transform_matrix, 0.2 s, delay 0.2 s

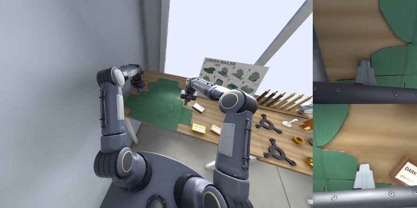R 607 -30 792, 0 0 -100, 13 -99 0, 0. L 609 376 792, 0 0 -100, -15 -99 0, 0. Base. Camera 44 25 1447, 58 20 -79, 32 -95 0
right matrix: 0.991 0.132 0.005 0.607 0.132 -0.991 0.000 -0.030 0.005 0.000 -1.000 0.792; gripper: 0.000
left matrix: 0.989 -0.145 0.001 0.609 -0.145 -0.989 0.000 0.376 0.001 0.000 -1.000 0.792; gripper: 0.000
base: 0.000 0.000 0.000

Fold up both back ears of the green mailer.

right matrix: 0.991 0.131 0.001 0.606 0.131 -0.991 -0.001 -0.021 0.001 0.001 -1.000 0.790
left matrix: 0.989 -0.146 0.000 0.609 -0.146 -0.989 -0.001 0.366 0.000 0.001 -1.000 0.790
